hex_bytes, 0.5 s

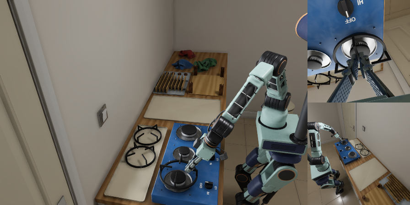R 120 863 843, -44 89 11, -26 -1 -97, 5. Base. Camera 1886, -3 51 86, 100 5 0

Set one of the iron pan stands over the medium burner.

85F8138E77E87E37F0FFF800800800
